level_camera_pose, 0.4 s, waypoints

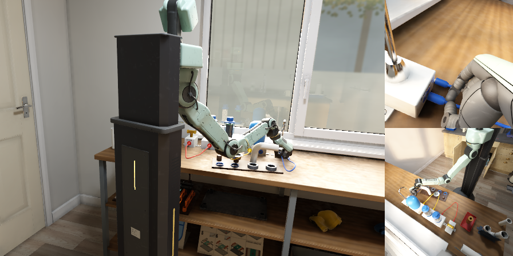R 574 519 1491, 0 94 35, 96 10 -27, 0, tips 20 48 129, 25 64 131, 8 54 75, -14 51 67. Base. Camera 542, 1 23 97, 100 -4 0
R644630623500594535596510473000t500500500i500500500m500500500r500500500 B500500500

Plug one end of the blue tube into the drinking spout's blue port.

Rt507527481i506475480
